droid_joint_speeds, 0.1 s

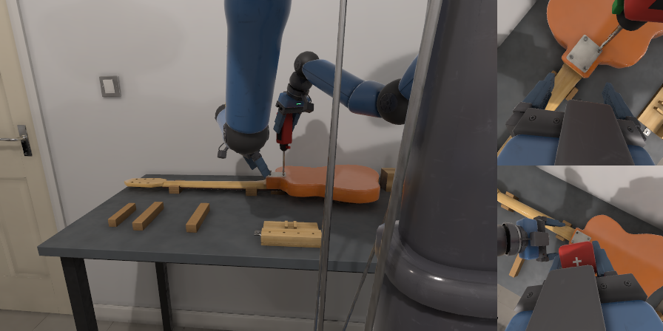R joints -36 37 77 1 -86 0, 609 174 243, 37 29 -88, 59 -81 -1, 46. L joints 17 21 76 29 -91 -77, 596 260 100, 23 -44 -87, -88 -47 0, 94. Torso joints 800. Base. Camera -389 195 391, 96 10 -27, 10 -100 -2

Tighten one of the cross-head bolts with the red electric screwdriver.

[0.01, 0.00, -0.11, 0.00, 0.10, 0.00, 0.61, 0.00, 0.03, -0.06, 0.00, 0.02, -0.01, 0.00, -0.001, 0.000, 0.000, 0.00]
